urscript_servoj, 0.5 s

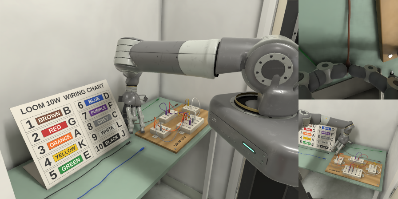R joints 42 91 -65 69 -63 -100 -3, 291 -575 20, 16 24 -96, -25 95 20, 2, tips 0 -14 158, 30 99 175, 0 11 160, -30 95 176. Torso joints 848. Base. Camera 464 377 562, -27 -88 -38, -96 29 1
servoj([0.7280, 1.5823, -1.1411, 1.1963, -1.1065, -1.7510, -0.0446])
rq_move(252)
set_thumb([0.000, -0.014, 0.158])
set_index([0.030, 0.099, 0.175])
set_middle([0.000, 0.011, 0.160])
set_ring([-0.030, 0.095, 0.176])
set_torso([0.848])
set_base([0.000, 0.000, 0.0000])

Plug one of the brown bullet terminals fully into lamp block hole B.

servoj([0.7289, 1.5875, -1.1402, 1.1967, -1.1036, -1.7454, -0.0510])
rq_move(254)
set_thumb([0.000, -0.011, 0.156])
set_index([0.030, 0.097, 0.175])
set_middle([0.000, 0.006, 0.158])
set_ring([-0.030, 0.098, 0.175])
set_base([0.000, 0.000, 0.0003])
